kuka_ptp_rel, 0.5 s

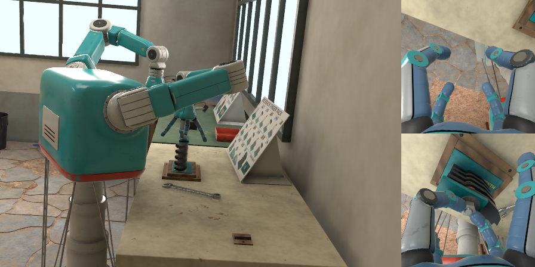R joints 106 28 -84 101 -75 78 45, 368 10 138, 1 1 -100, -68 -73 -1, 12, tips 0 -13 110, 79 0 121, 0 13 111, -83 0 119. L joints 125 76 -107 125 -61 75 9, 354 244 210, -1 0 -100, 58 -81 -1, 64, tips 0 39 123, 38 0 123, 0 -39 123, -39 0 123. Torso joints 426. Base. Camera -467 -1390 549, 53 82 -23, 85 -53 8

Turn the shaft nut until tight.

R: PTP_REL {A1 5.23, A2 0.14, A3 -5.98, A4 0.04, A5 4.56, A6 -5.66, A7 61.04}
R: GRIP(0.0)
